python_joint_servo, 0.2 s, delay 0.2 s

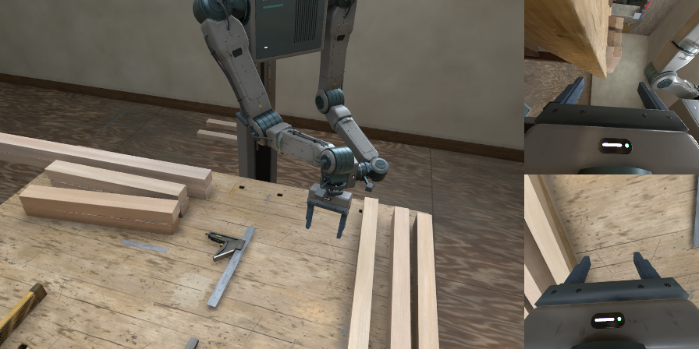R joints 27 -12 78 -22 -98 53, 653 -173 961, 14 -18 -97, -79 -61 0, 80. L joints 1 -2 70 82 -106 -20, 371 24 892, -31 -95 0, 0 0 100, 100. Torso joints 937. Camera 1279 -687 1743, -71 36 -60, 46 89 0
right.servo_j([0.471, -0.211, 1.365, -0.386, -1.703, 0.922])
right.gripper.move(0.080)
left.servo_j([0.018, -0.032, 1.227, 1.439, -1.854, -0.341])
left.gripper.move(0.100)
torso.move(0.937)

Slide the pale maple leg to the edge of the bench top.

right.servo_j([0.690, -0.283, 0.966, -0.413, -1.524, 0.931])
left.servo_j([0.017, -0.032, 1.228, 1.439, -1.854, -0.342])
